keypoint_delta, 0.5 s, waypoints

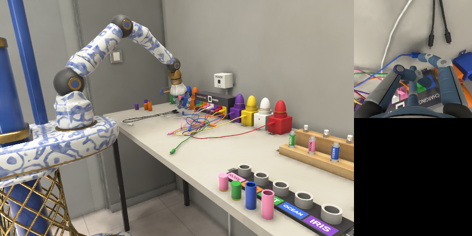R 5 316 1390, 11 97 23, 40 -26 88, 31, tips 0 28 102, 18 11 146, -19 11 147. Base. Camera 360, -2 26 97, 100 7 0

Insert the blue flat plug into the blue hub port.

R518532490496498523460490529t500500500i500500500m499500500 B500500500
